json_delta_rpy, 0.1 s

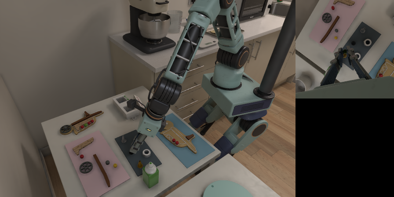R 545 228 101, 35 -15 -92, -41 -91 -1, 14. Base. Camera 631 734 703, -21 -77 -60, -96 27 -1

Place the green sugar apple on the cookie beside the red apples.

{"arm": {"position": {"x": -24.3, "y": -9.3, "z": -0.7}, "rotation": {"roll": 0.0, "pitch": 0.0, "yaw": -4.6}, "grip": 0.07}}
